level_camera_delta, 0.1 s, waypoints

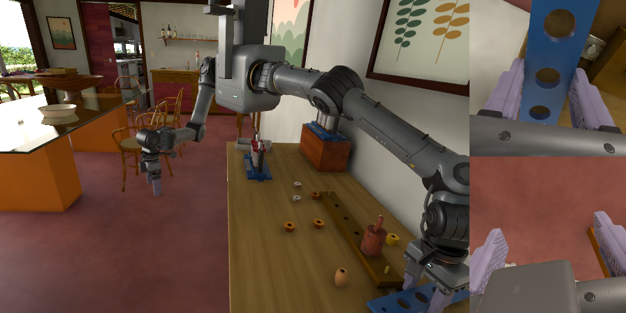R -316 520 862, 0 100 0, -54 0 84, 94. L 426 472 358, 8 100 2, -28 0 96, 47. Base. Camera 1303, 1 40 92, 100 -4 0

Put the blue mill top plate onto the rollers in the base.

R501500498500500500500 L499458520500500500487 B500501500
